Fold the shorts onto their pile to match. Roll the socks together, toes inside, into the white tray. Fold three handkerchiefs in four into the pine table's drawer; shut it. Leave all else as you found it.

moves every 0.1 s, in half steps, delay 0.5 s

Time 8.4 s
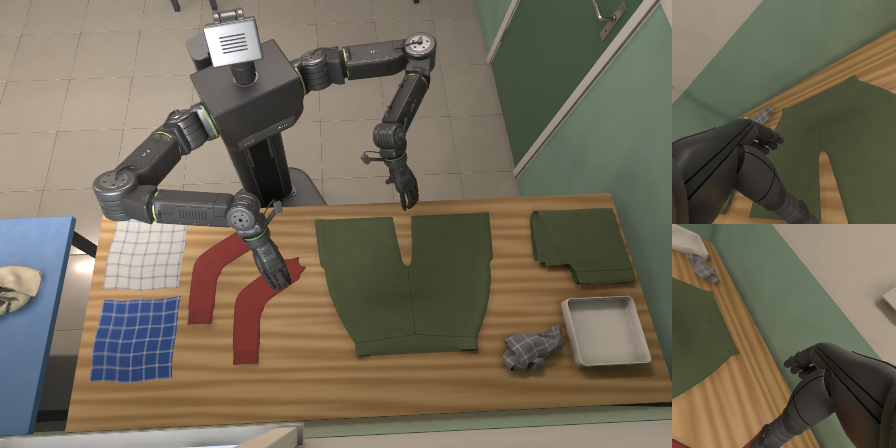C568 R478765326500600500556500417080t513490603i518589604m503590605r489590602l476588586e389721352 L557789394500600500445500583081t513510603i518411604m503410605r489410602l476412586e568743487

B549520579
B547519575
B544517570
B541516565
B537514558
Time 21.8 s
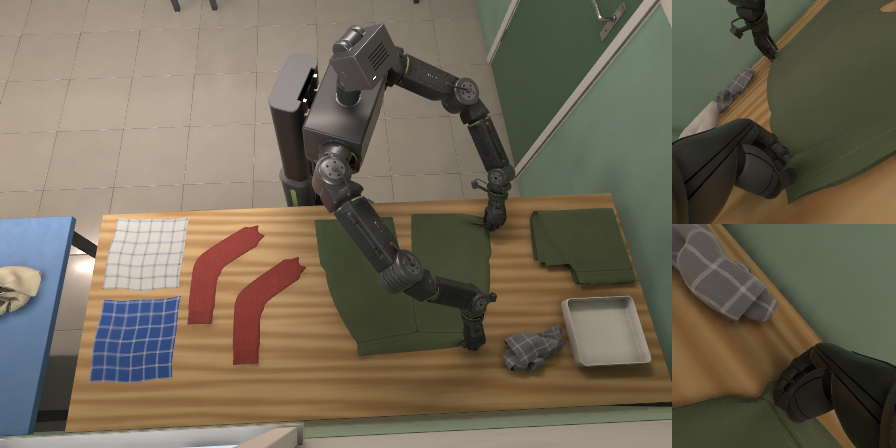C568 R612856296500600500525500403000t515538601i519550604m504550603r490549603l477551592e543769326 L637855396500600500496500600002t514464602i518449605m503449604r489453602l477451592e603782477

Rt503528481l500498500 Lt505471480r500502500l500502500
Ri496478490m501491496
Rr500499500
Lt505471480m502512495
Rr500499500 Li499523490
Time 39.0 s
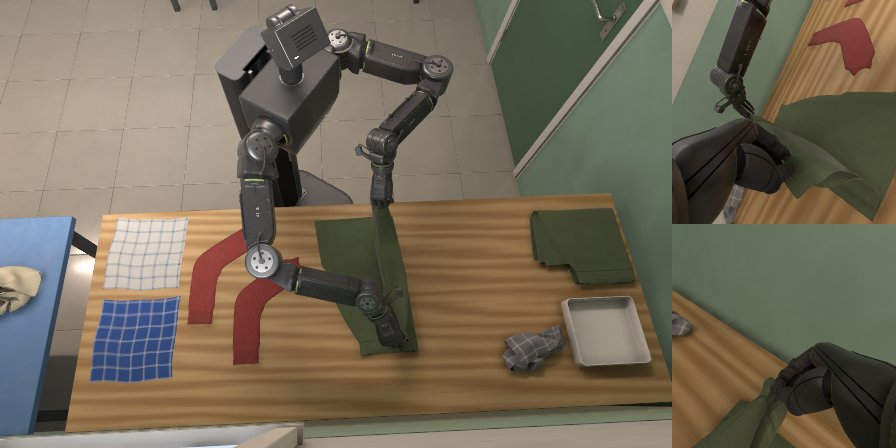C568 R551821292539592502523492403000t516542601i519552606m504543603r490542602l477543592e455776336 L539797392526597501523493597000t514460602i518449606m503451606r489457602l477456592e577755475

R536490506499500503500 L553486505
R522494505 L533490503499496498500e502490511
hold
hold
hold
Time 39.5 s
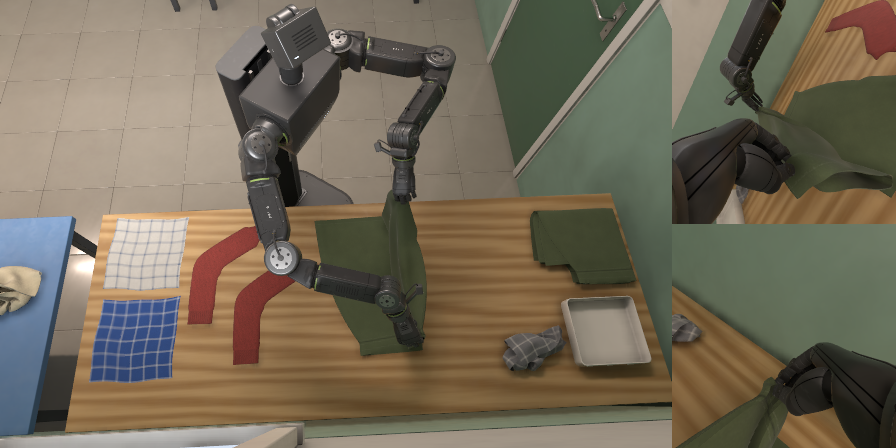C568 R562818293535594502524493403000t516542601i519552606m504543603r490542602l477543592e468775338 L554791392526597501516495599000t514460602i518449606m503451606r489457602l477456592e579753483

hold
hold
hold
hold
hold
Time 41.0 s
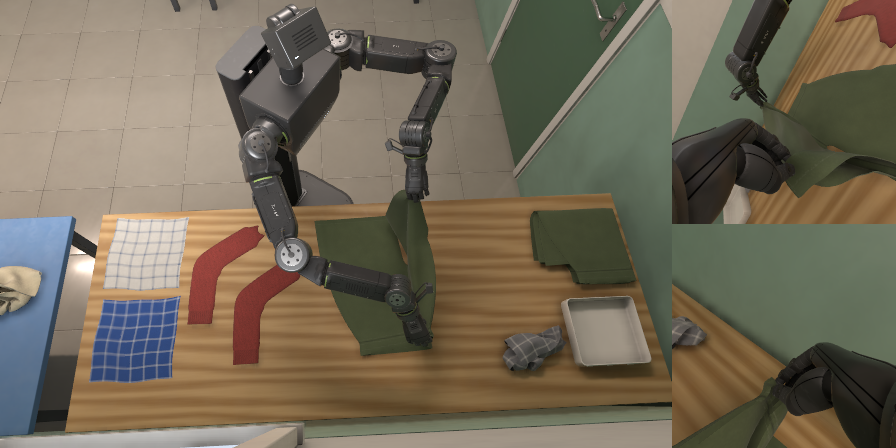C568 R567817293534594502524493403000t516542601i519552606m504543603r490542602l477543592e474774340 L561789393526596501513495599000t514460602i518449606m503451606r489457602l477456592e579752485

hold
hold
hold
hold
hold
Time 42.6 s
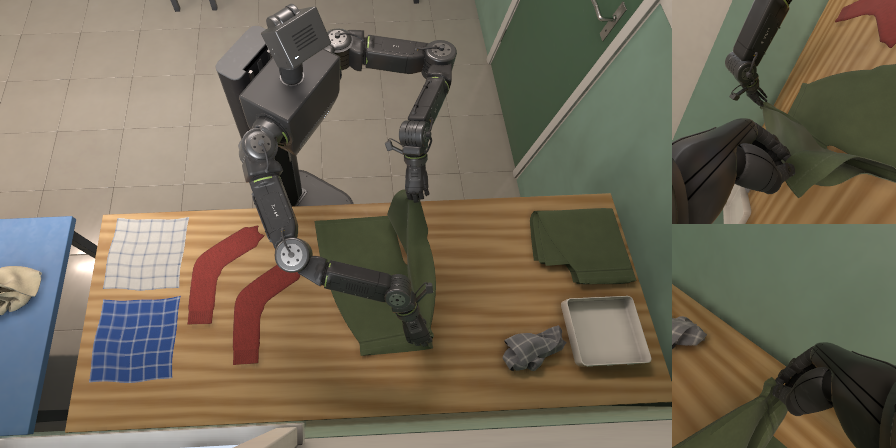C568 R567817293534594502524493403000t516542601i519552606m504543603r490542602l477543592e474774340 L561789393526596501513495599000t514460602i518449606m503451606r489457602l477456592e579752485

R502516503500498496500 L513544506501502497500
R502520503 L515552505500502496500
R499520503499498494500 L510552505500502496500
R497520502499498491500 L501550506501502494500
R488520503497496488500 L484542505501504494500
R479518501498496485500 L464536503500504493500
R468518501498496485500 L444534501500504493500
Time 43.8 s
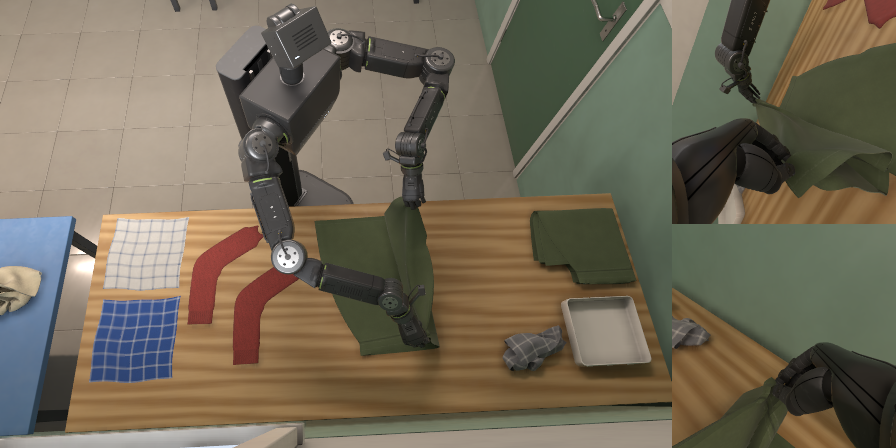C568 R566824293542591501526489404000t516542601i519552606m504543603r490542602l477543592e470778340 L561804393531595501515494599000t514460602i518449606m503451606r489457602l477456592e579759486

R465522500499498487500 L443538502503504493500e485514460
R465522500499498487500 L443536502500504493500e485506460
R466522502499498487500 L443538502500504493500e485496457
R468522501498496489500 L443538502501504494500e482500455
R468524501498496489500 L444540501501504494500
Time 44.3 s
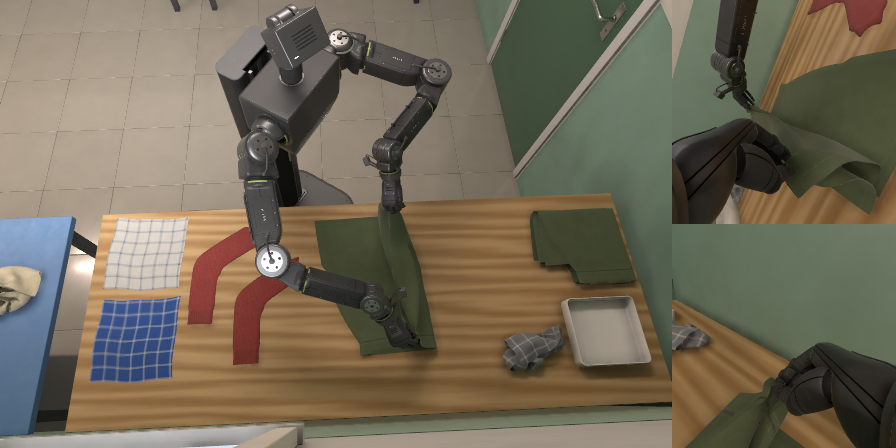C568 R559828293552585502527486405000t516542601i519552606m504543603r490542602l477543592e459781339 L547811393536593502518491598000t514460602i518449606m503451606r489457602l477456592e577764479

R468522501499498487500 L445540503501504494500
R468522501499498487500 L447542502501504494500
R471522502499498487500e472538520 L447542502501502494500
R471522502499498487500e475552527 L447544502501502494500e470516455
R469524500499498487500e474560535 L446544500501504494500e468504449
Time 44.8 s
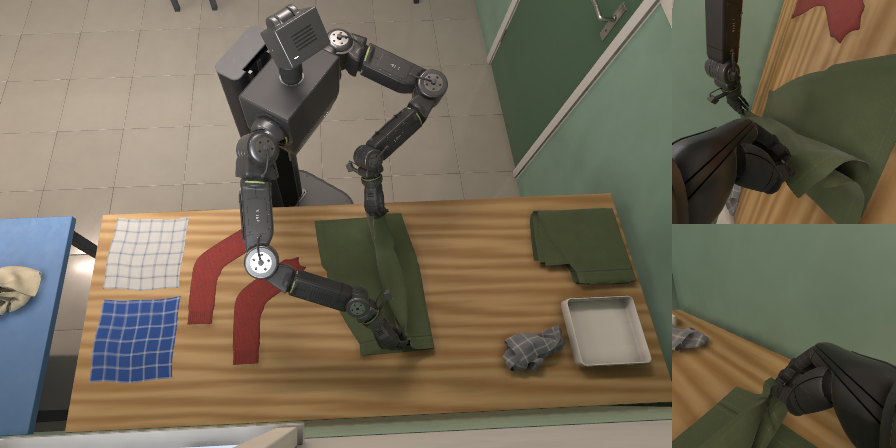C568 R552833293560580502527483405000t516542601i519552606m504543603r490542602l477543592e451784339 L535820393541591502520489597000t514460602i518449606m503451606r489457602l477456592e574765470

R468524501497498488500e477556535 L447544502501504494500e465504451
R468524501497498488500e481550533 L449544501501504494500e465520458
R471522502497498488500e484542531 L452544502501504494500e463544471
R471522502498500485500 L452544502501504494500e462562481
R472522501498500485500 L450544503501504494500e458570486
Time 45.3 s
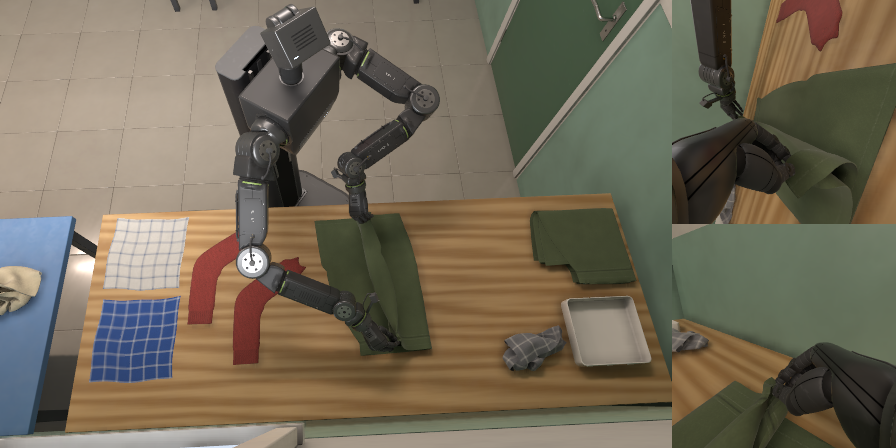C568 R546838292567574503527480406000t516542601i519552606m504543603r490542602l477543592e444790342 L524829392544590502522487597000t514460602i518449606m503451606r489457602l477456592e569770461

R471522502499500484500 L450546503501504494500
R471522502499498484500 L452546502503502493500
R471520502499498484500 L453542501503502493500e457522468
R475516501498500485500 L459536502501502494500e461510468
R482512502498500489500 L468528501500504496500e470502474
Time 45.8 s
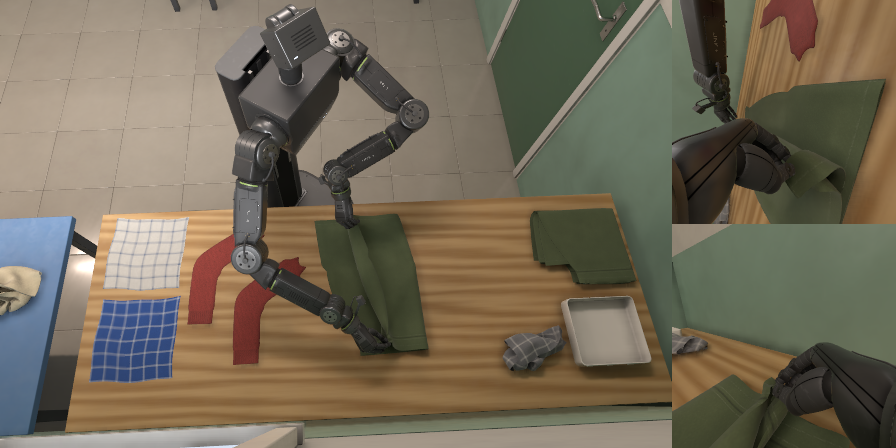C568 R540843292574568503526476407000t516543601i519552606m504543603r490542602l477543592e439800349 L514839392548588502524485596000t514460602i518449606m503451606r489457602l477456592e561776453

R488508503499500494500 L480518503e481502484
hold
L496502505500500500500
hold
L499498503
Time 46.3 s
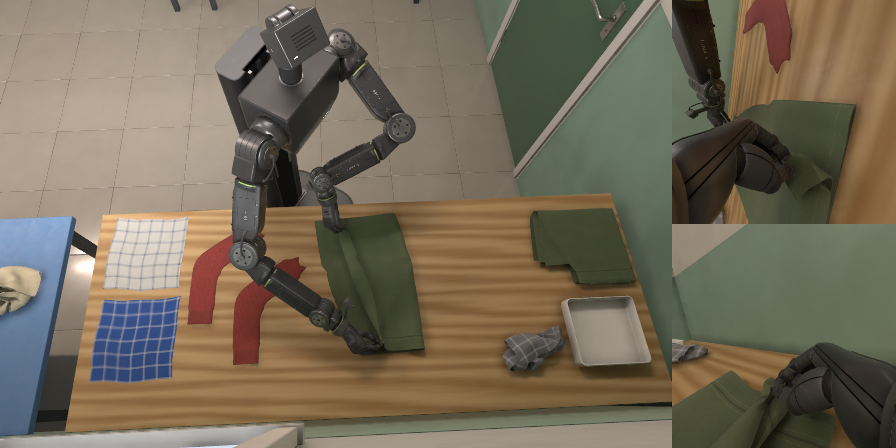C568 R534847291581559504524473407000t516543601i519552606m504543603r490542602l477543592e436805353 L505848391552585503525482595000t514460602i518449606m503451606r489457602l477456592e552785448

hold
hold
L499498503
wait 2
R491498501 L490498504504506502500
R482498502 L483498503507510503500e497510502
R480496503t501521487i498477490m499496498r500501500l500502500 L482498502507510503500e497516507
R483496503t498502499i499488496m499502501r500505500l500505500 L488500503504508502500e496520509
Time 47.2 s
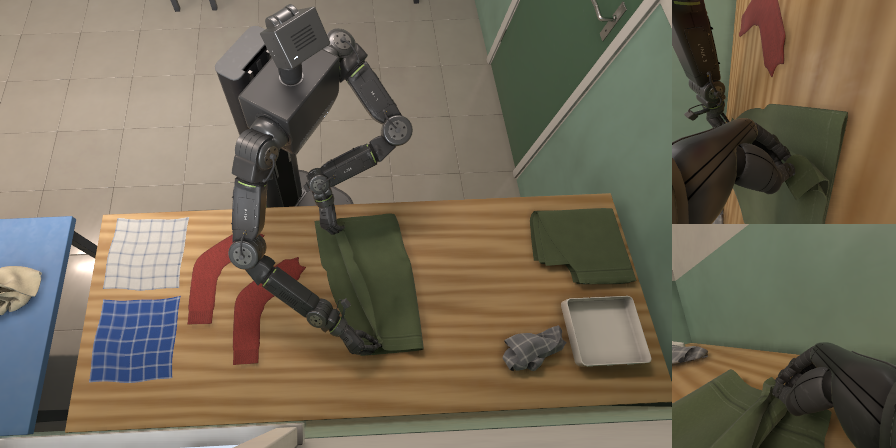C568 R533848291582558504524472407000t516543601i519552606m504543603r490542602l477543592e436806354 L503849391553585502525482595000t514460602i518449606m503451606r489457602l477456592e550785446

Rt496488503i499496499m499506502r500508500l500505500 Lr500501500e498514508
R494498501t497486504i500496499m500507503l499506500
R497498502t496483503i499499498m500511502r500507500l499507500
R497498502t497486501i500502499m500507501l500506500
Rt499495500i500503500m500503500
Ri500503501m500501500r500502500l501503500
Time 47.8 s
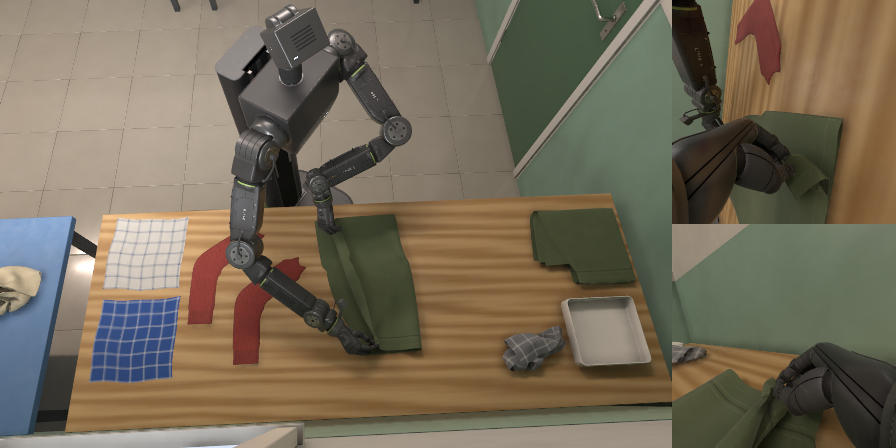C568 R530848291582558504524472407000t516541601i518553606m503543603r490544602l477546592e433806355 L501850391552586502531479593000t514460602i518449606m503451605r489457602l477456592e550787447

Rt501501500i500503501m500501500r500503500l500503500
R498496504t501499500i500504500m500503500r500504500l500504500
Rt501497500i500504500m500504500r500504500l500504500
Rm500503500
Rt500498500
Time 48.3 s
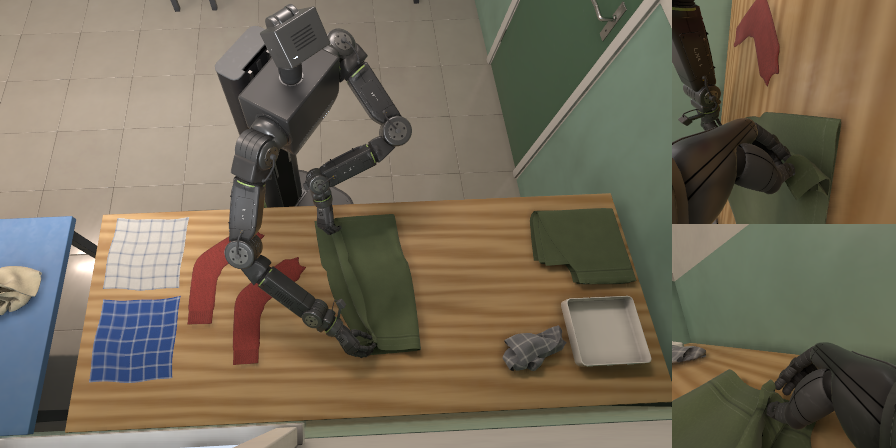C568 R530848291582558504524472407017t512523605i518551605m503554605r490552602l477554592e433806355 L501850391551586502531479593000t514460602i518449606m503451606r489458602l477456592e550788447

Rt500498500i500502500m500502500r500502500l500502500
R498498501t500497500i500503500m500503500r500503500l500503500
R497498502m500502500
hold
Rt500498500i500502500m500502500r500502500l500502500
R498496504t500497500i500503500m500503500r500503500l500503500
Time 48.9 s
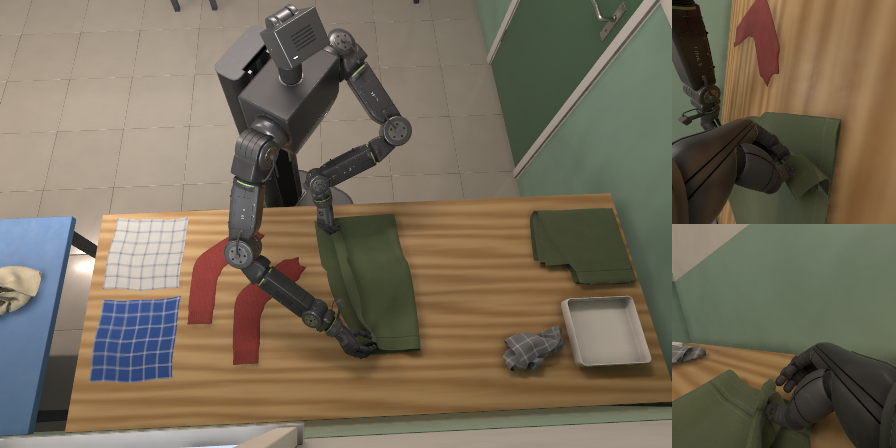C568 R530848291582558504524472407023t513521604i518557605m503557605r490558602l477559592e433806355 L501850391552586502531479593000t514460602i518449606m503451605r489458602l477456592e550788447

R497496502t500498500i500502500m500502500r500502500l500502500
R492494502499500503500t500497500i500503500m500502500r500502500l500503500
R485490502500500507500m500502500
R476486503500500512500t500497500i500502500r500502500l500502500e477490498
R469482503499500514500m500502500r500502500e471488499
R464480503499500514500t500498500i500502500m500502500r500502500l500502500e467484499
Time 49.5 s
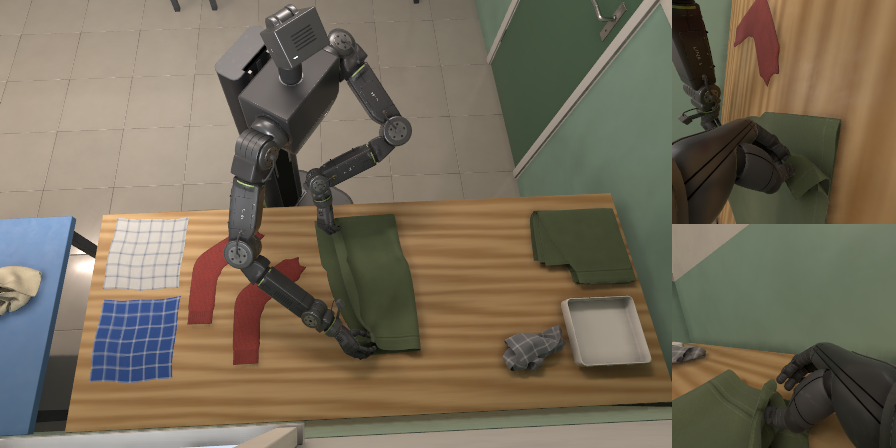C568 R529848291582558504524472407031t513518604i518561606m503562606r490562602l477564592e432805355 L501850391551586502531479593000t514460602i518449606m503451605r489458602l477456592e550788447

R460478504499498514500t500498500r500502500l500502500e462478495
R460478504498500513500t500498500i500502500m500502500r500502500l500502500e463474493
R462478503500500512500t500498500i500502500r500502500l500502500e464472492
R466480502499500510500t500498500i500502500m500502500r500502500l500502500e470474493
R473484502500500507500
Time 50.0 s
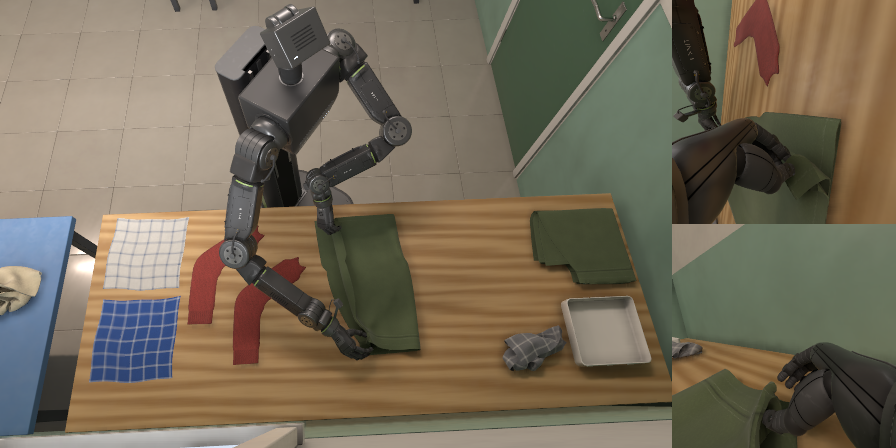C568 R526847291578562503525473407037t512515604i518564606m503564606r490564602l477566592e429804354 L501850391551586502531479593000t514460602i518449606m503451605r489458602l477456592e550788447

hold
hold
hold
hold
L498498501t504472481i498524489m501512494r500499500
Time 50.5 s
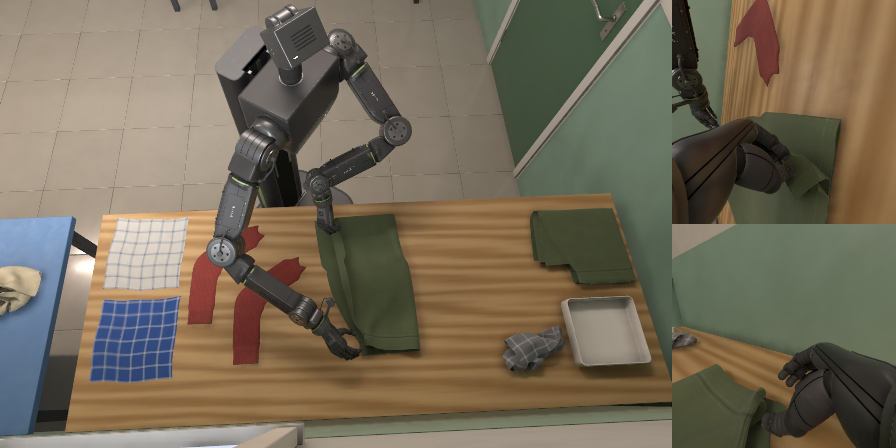C568 R517843291572569503527476407042t512512604i518567606m503567606r490567602l477569592e421799354 L501850391551586502531479593000t514460602i518449606m503451605r489458602l477456592e550788447

Lt501486492i499515494m501507496r500496500l500496500e500512507
L498498501501500502500t499504501i499504498m501501499r500492500l500493500e498520513
L499498503t498511503i499501500m501499500e499522514
L499498503501502502500t498515503i499498500m500496500r500492500l500494500e499520514
L498498504499502503500t498512502i500499500m500497500r500497500e499520514
L497496502499502503500t499509501i500495500m500495500r500494500l500494500e499520514
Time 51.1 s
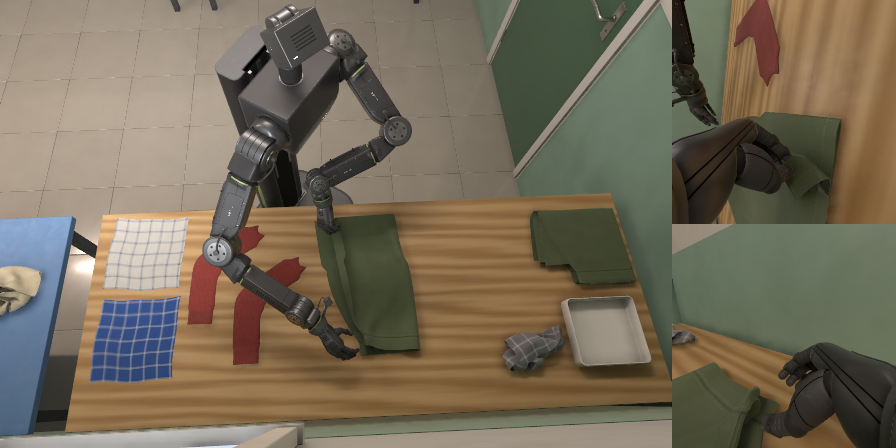C568 R515842291571570503528476407043t512511604i518567606m503567606r489568602l477570592e419798354 L500850391552586502531479593000t515460602i518449606m503451605r489458602l477456592e550788447

L498498504500502504500t500501500i500499500m500499500r500498500l500497500e498518513
Lt500503500i500494500m500495500r500494500l500494500e498516513
L497498502500502504500t500500499i500499500m500499500r500498500l500498500e498516513
L497496502t500505500i500494500m500494500r500494500l500494500e496518512
L497496502500502504500t500501500i500499500m500499500r500499500l500499500e497518514
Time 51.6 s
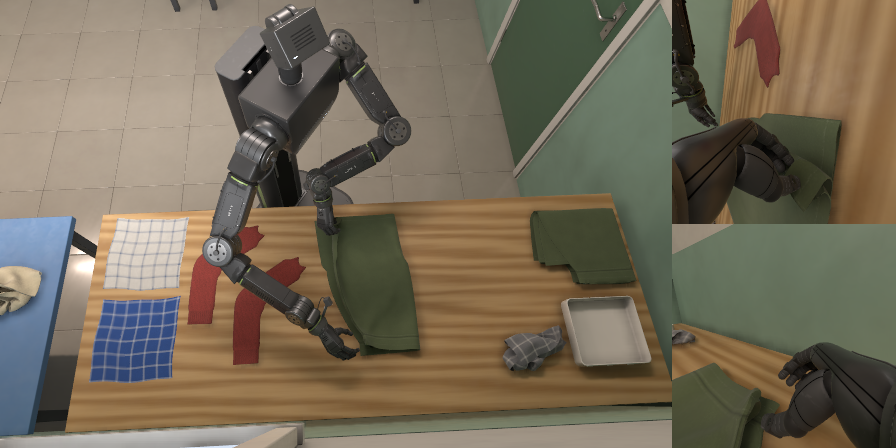C568 R515842291571570503528476407043t512511604i518567606m503567606r489568602l477570592e419798354 L500849391550586502532479592014t512475605i518449606m503448605r489448602l477447592e550792450

L497496502500502504500t500506500i500494500m500494500r500494500l500494500e497518514
L495498503501502506500t500501500i500499500m500499500r500499500l500499500e497518514
L489496502501502509500t500505500i500495500m500495500r500495500l501494500e494520513
L480496503501502513500t500501500i500499500m500499500r500499500l501499500e491524515
L471494502500504519500t500505500i500495500m500496500r500496500l500496500e484534519
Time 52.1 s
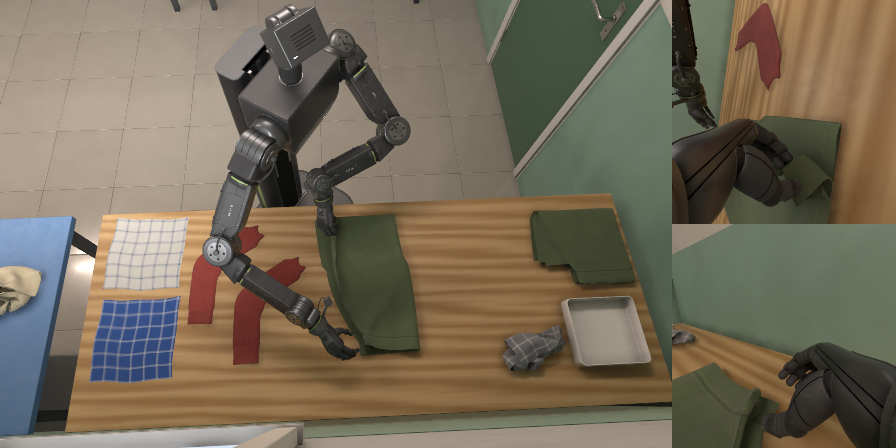C568 R515842291571570503528476407043t512511604i518567606m503567606r489568602l477570592e419798354 L500849391548588502534480592024t512479605i518442606m503442605r489441602l476440592e549796454

L462494503499504522500t500501500i500499500m500499500r500499500l500499500e477542524
L461492501499504522500t500504500i500496500m500496500r500497500l500496500e471546525
L461490501499504522500t500501500i500499500m500499500r500499500l500499500e470542523
L466486502500504519500t500503500i500497500m500497500r500497500l500497500e476528515
L471480502502504518500i500499500m500499500r500498500l500499500e487514506
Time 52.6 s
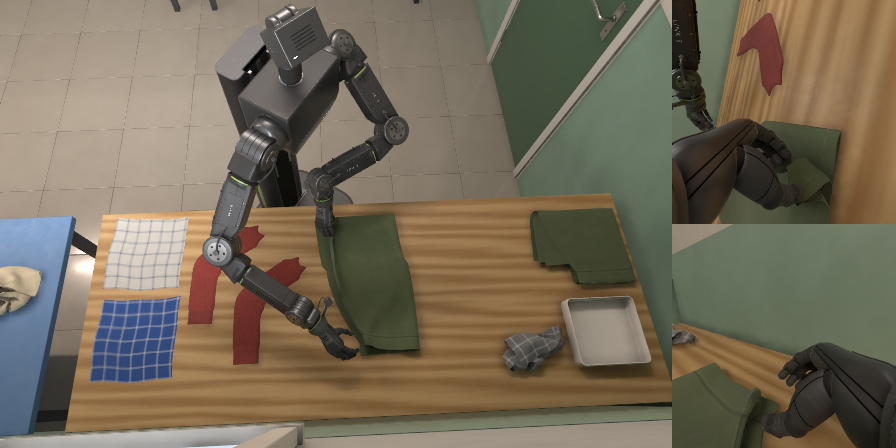C568 R515842291571570503528476407043t512511604i518567606m503567606r489568602l477570592e419798354 L497848391542591502537481591032t512483605i518438606m503438605r489438602l477436592e548800456

L475474501501504516500t501503500i500498500m500498500r500498500l500498500
L477470500499504514500
L479470501500504512500i500498500m500498500r500498500l500498500
L485474502499504510500t500501500
L490482504r500499500
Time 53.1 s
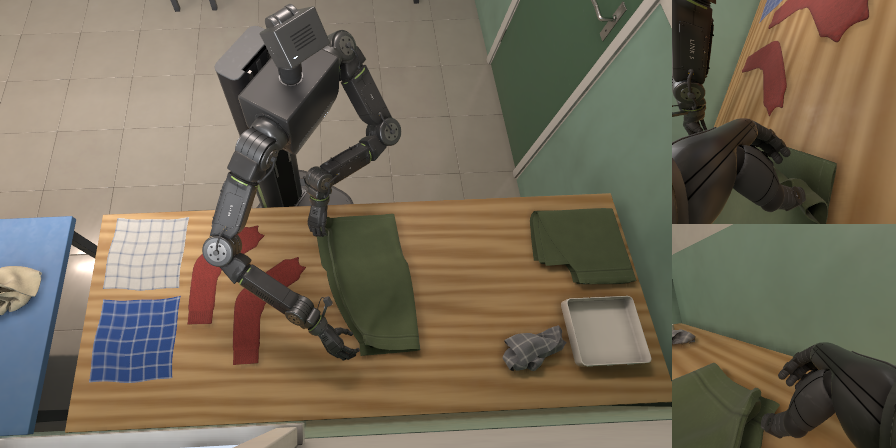C568 R515842291571570503528476407043t512511604i518567606m503567606r489568602l477570592e419798353 L489847391527596501542487590039t512486605i518435606m503435605r489434602l477433592e543808461

hold
hold
hold
hold
R506496506501502506500t500498500i500502500m500502500r500502500l500502500 L507500500501498502500t500502500i500499500m500499500r500499500l500499500
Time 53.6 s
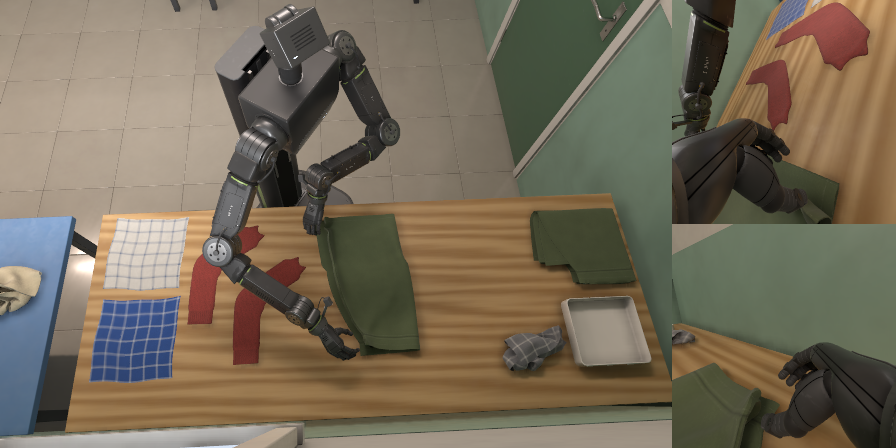C568 R515842291571570503528476407043t512511604i518567606m503567606r489568602l477570592e419798353 L484841391518598501546491588044t513489605i518433606m503432605r489432602l477430592e543808460

R514492508503506512500 L517500501499498503500i500498500m500498500r500498500l500498500
R524490509505508516500t500497500i500503500m500503500r500503500l500503500 L526498500499496503500t500503500i500497500m500497500r500497500l500498500e521492511
R530488510504510518500 L533498501498496504500l500498500e530484510
R534488510506512522500t501497500i500503500m500503500r500503500l500502500 L538498500499496506500t500503500i500497500m500497500r500497500l500498500e539474506
R537488510507514524500 L539498499499496506500l500498500e544468506
R540488511509516525500t500497500i500503500m500503500r500503500l500502500 L542498500500494507500t500503500i500497500m500497500r500497500l501499500e540472511
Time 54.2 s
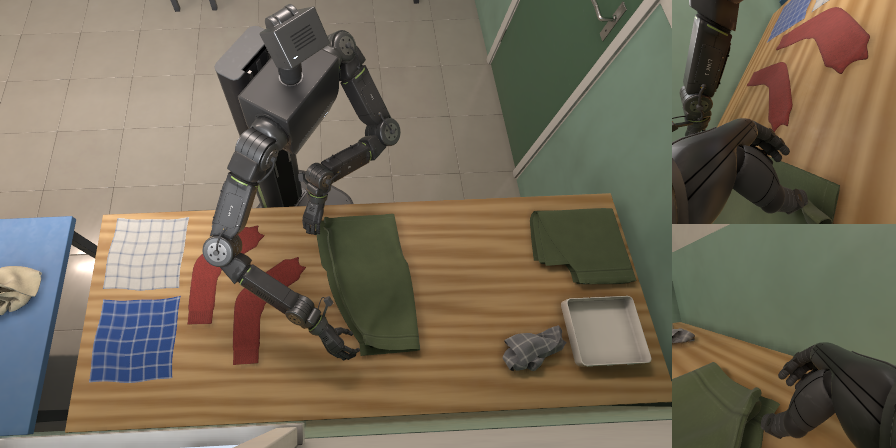C568 R516842291570572503528477407045t512511604i518568606m503568606r489569602l477571592e419798354 L484841391517599501546491589045t513490605i518432606m503432605r489432602l477430592e543808460

R542488511508516528500l500502500 L542496500500494507500t500503500i500497500m500497500r500497500l501499500
R542486511509518530500t500497500i500503500m500502500r500503500l500502499 L543496502500494507500l500498499
R542486511509520534500t500497500m500502500l501502499 L543496502500494507500t500503500i500497500m500497500r500497500l500497499
R542488511510520536500t500497500i500503500m500503500r500502500 L543498502500492507500
R544492510511520538500t500497500r500502500l500504499 L539500499498492508500t500503500i500498500m500497500r500498500l500496499
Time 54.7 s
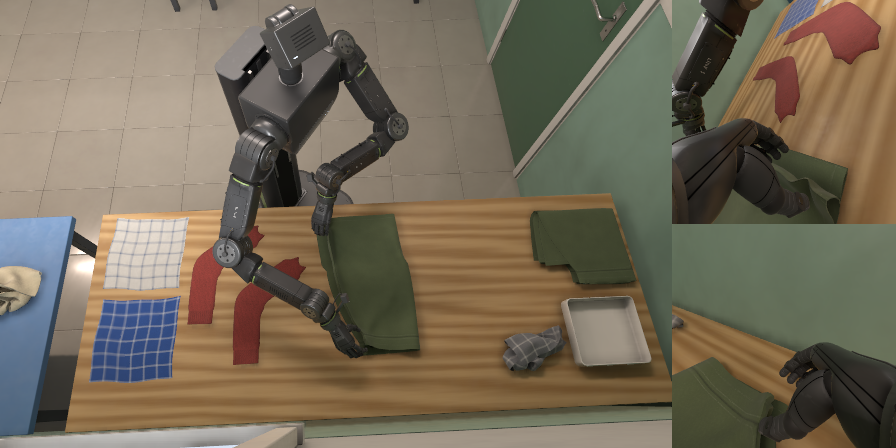C568 R522841292558581501522485404052t513507604i518572606m503572606r489572602l476574592e426802354 L492841390514599500543494590052t513493605i518428606m503428605r489428602l476426592e549805463

R543498509508518535500i500502500m500502500r500502500e594482482 L538504500498492508500
R541504510507516534500t500498500i500502500m500502500r500503500l499504498e590474482 L536510501497492507500t500502500i500498500m500498500r500498500l500497499
R541520510504514533500r500502500e587468484 L533522501499492506500
R540534508501512532500t500498500i500502500m500502500r500502500l500502499e591466488 L532534502499492506500t500502500m500499500r500498500l500498499
R535546507499512536500l500500501e595468498 L524546501500492507500
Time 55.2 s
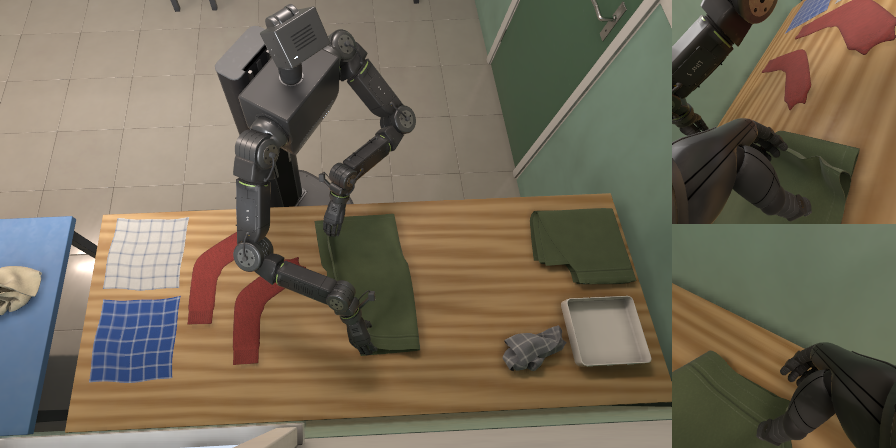C568 R531839294538593500511496401059t512503605i518575606m503575606r489576602l478574592e441804352 L501840390508600501539496592060t513497605i518424606m503424605r489424602l477424591e555802467

R524550504498512534500e592470504 L515550502500492507500
R502548503500508526500l500501500e558478502 L497550502
R482544502e517486497 L475544501499496503500
R468530501e485490488 L462530500
R461516501l500501500e470488481 L458516500
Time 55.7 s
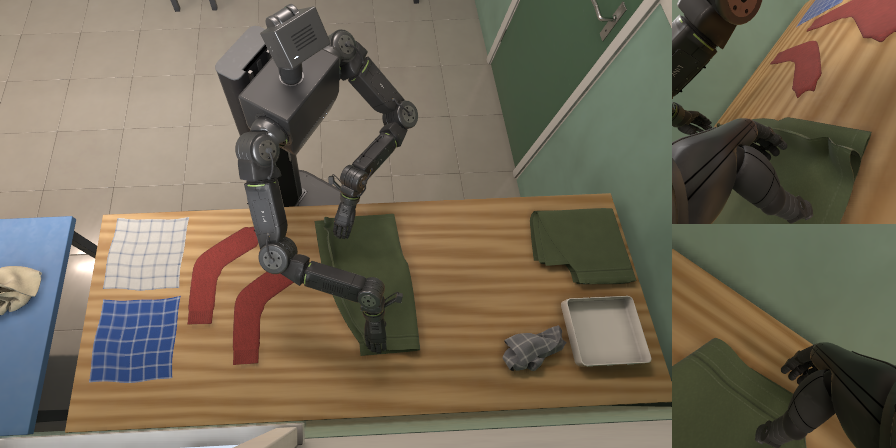C568 R540845296511599501499501400065t512500605i518578606m503578606r489579602l477580590e464798348 L508845390502600500533499594065t513500605i518422606m503422605r489421602l477421590e557804474

R461504501e463484478 L459506502
R462500503500500500500e461482479 L459500502t500497500m500501500r500504500l499502501
R459498502e461478479 L461500501t500492501i500502500m500502500r500505500
R457498503e461476479 L461498501t501487501i500505501m500504500l499502501
R456498501e462476481 L461500501t501490500i500505500r500503500l500502500
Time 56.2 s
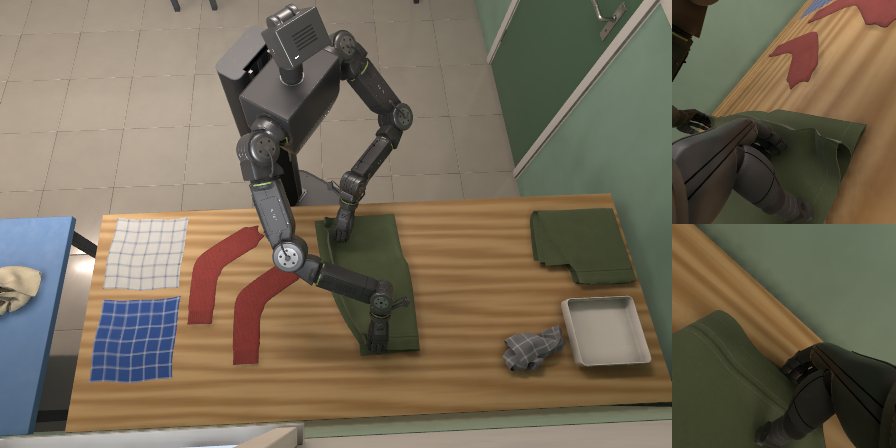C568 R537853296500600500496500400066t512500604i518579606m503578606r489579602l477580590e469795348 L505854389500600500531500595066t513500605i518422606m503422605r489421602l478422591e554807475

R456498501e462472481 L462500503t500496500i500502500r500502500
R456496501e465470482 L462498503500502500500t500501499r500503500l500503500
R453496501e463470483 L462498503t500502499i500501499m500503499r500505500l500504500
R452498502e461476486 L461498501500504500500m500503500
R451498500 L461500501500504500500t500501500m500503500r500504500l500504500
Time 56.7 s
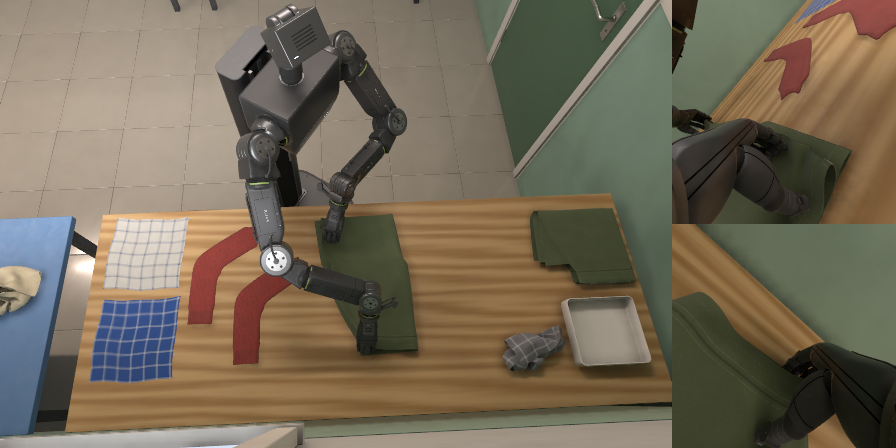C568 R529854295500600500496500400066t513500605i518579606m503578606r489579602l477580590e460791343 L497854389500600500530500595055t513492606i518425606m503424605r489426602l477424591e549810472

R452498502 L461500501500506500500t500499500i500502500m500503500r500504500l500504500
R453498501 L462498503m500503500r500504500
R456498501 L466498502498506501500t500499500
R461498501 L471498502i500501500r500502500l500501500
R469496503 L475498501499504498500t500506500i500496500m500494500r500490500l500492500
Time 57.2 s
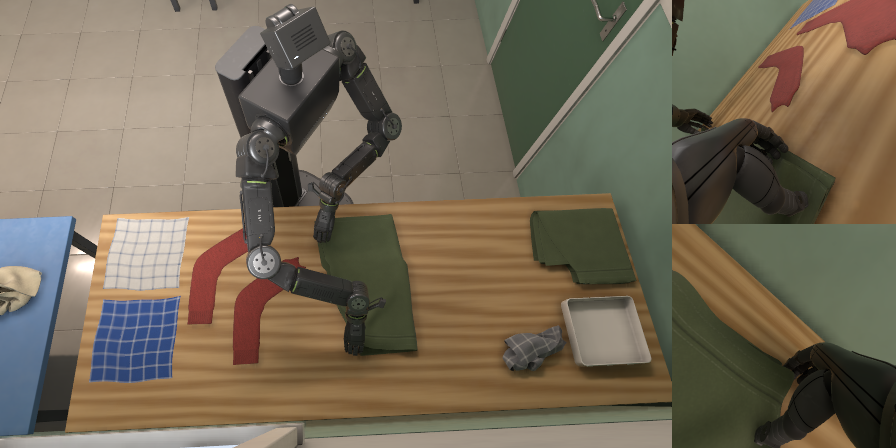C568 R519854295500600500496500400066t513500605i518579606m503578606r489579602l477580590e452785339 L489854389500600500532500595050t513491604i518428605m503428605r489431602l477430592e545812469

R473492502 L479492501500504500500t500510500i500492500m500490500r500486500l500489499e482506494
R481476507 L485476502
R485460509 L489460502
R490448511 L492450502l500497499
R492450510 L494450501
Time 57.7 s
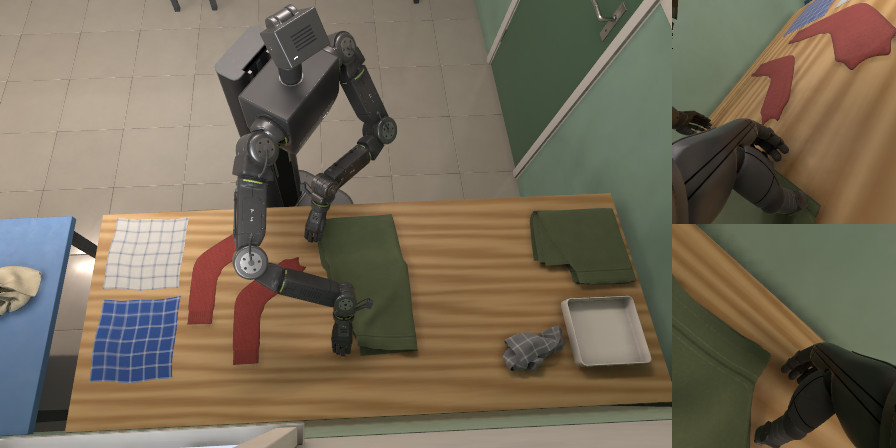C568 R510854294500600500495500400066t513500605i518579606m503578606r489579602l477580590e443782338 L482854389500600500535500594047t513490605i518430605m503431605r489435602l477433592e541813466

R495464508 L497464502l500498499
L497480502
hold
hold
hold
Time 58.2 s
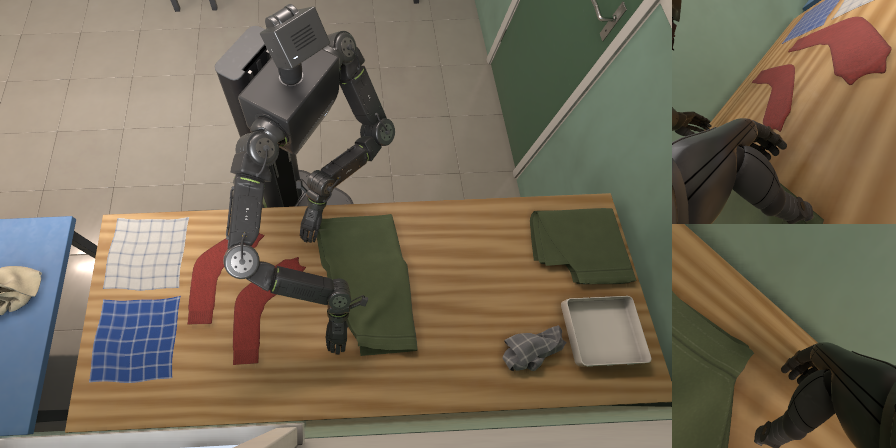C568 R506847296500600500496500400066t513500605i518579606m503578606r489579602l477580590e438778337 L479848388500600500537500593066t512500605i518422605m503422605r489421602l477421590e539813465

B500501499
B501505492
B503514478
B506524462
B509533449
B512540439
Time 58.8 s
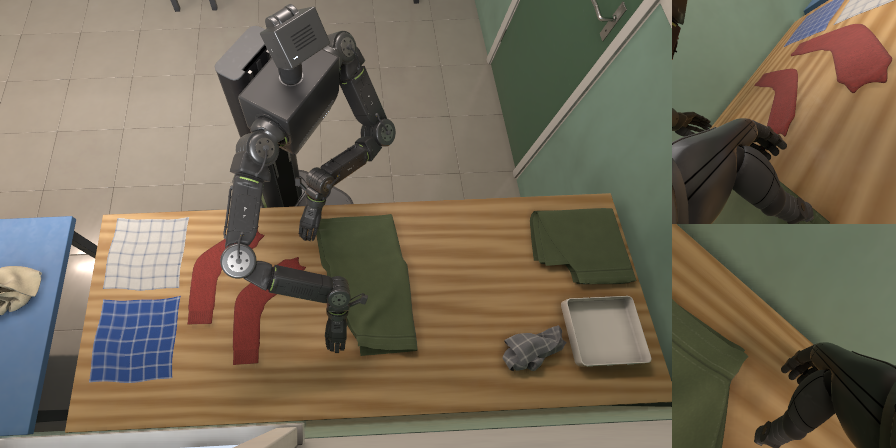C568 R506844296500600500496500400066t513500605i518579606m503578606r489579602l477580590e436776337 L478844388500600500537500593066t512500605i518422605m503421605r489421602l477420590e539812463

B513544431
B513546428
B513545429
B513542433
B511537442
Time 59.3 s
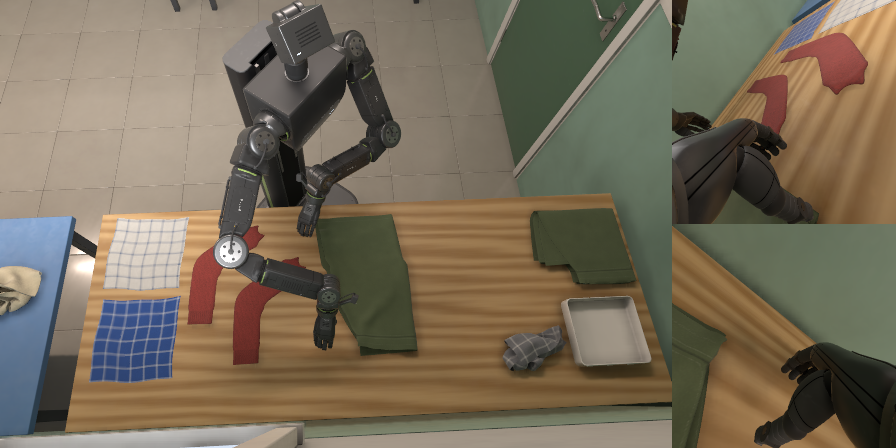C568 R496844299500600500485500401066t513500605i518579606m503578606r489579602l477580590e431776347 L477844393500600500546500589066t512500605i518422605m503421605r489421602l477420590e546813462

B508530454
B505520468
B503510483
hold
hold
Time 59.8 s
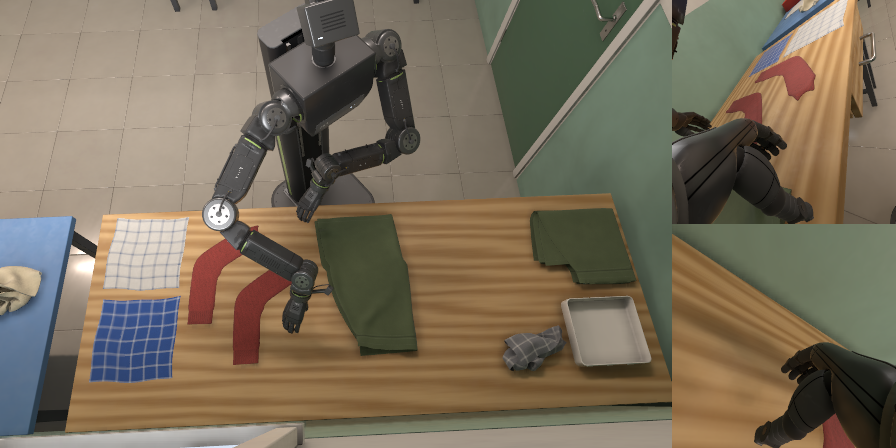C568 R470844312500600500459500409066t513500605i518579606m503578606r489579602l477580590e420776377 L479844408500600500569500573066t512500605i518422605m503421605r489421602l477420590e564812454

R501498502
hold
hold
hold
hold
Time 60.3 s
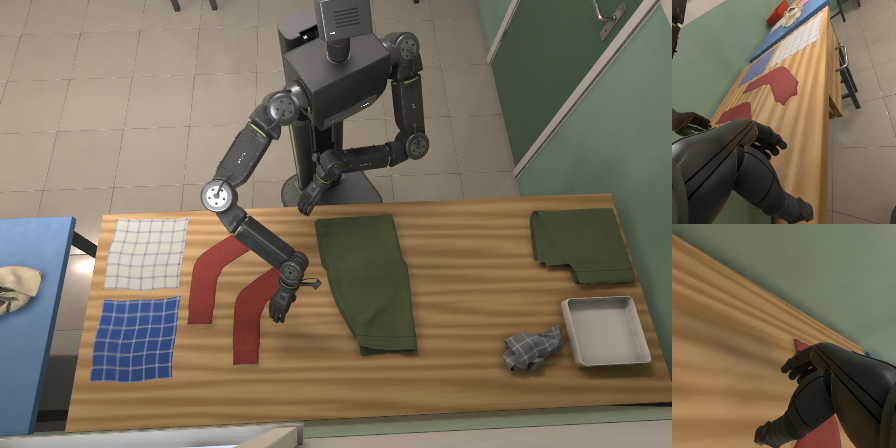C568 R464844317500600500452500412066t513500605i518579606m503578606r489579602l477580590e419776384 L480844412500600500574500567066t512500605i518422605m503421605r489421602l477420590e567812452

R506496510500492500500t500499500i500501500m500501500r500501500l500501500 L519494486500494500500t500501500i500498500m500499500r500498500l500499500
R516494518498484501500t500498500i500502500m500502500r500502500l500502499 L540490470498488501500t500502500m500498500l500498499
R524492527496476500500 L565484453498482501500i500498500r500498500l500499500
R530490533496472500500t500498500i500502500m500503500r500502500l500502499 L578482443498478501500t500502500i500498500m500497500r500498500l500499499
R534490536497466499500 L587480435498476501500m500498500
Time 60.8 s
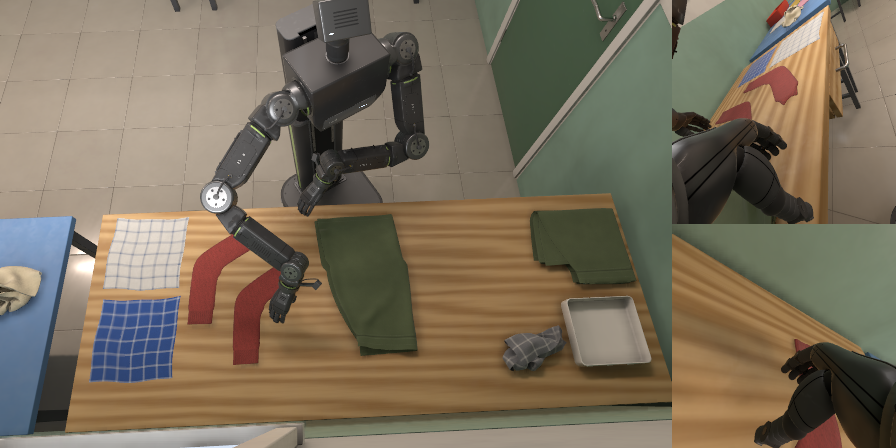C568 R464844316500600500452500412066t513500605i518579606m503578606r489579602l477580590e419776384 L480844412500600500574500567066t512500605i518422605m503421605r489421602l477420590e567812452

R536490539497464499500t500498500i500502500m500502500r500502500l500503499 L592478429498474501500t500502500i500498500m500498500r500498500l500497499
R538490542497460499500 L601478424497472499500
R539490544496460500500t500498500i500502500m500502500r500503500l500503499 L604476422497470499500t500502500i500498500m500498500r500498500l500496498
R540490546496458500500r500502500 L604478422497468499500l500498499e542474495
R540490546496456500500t500498500i500502500m500502500r500502500l500502499 L604480422497466499500t500502500i500498500m500498500r500498500l500498499
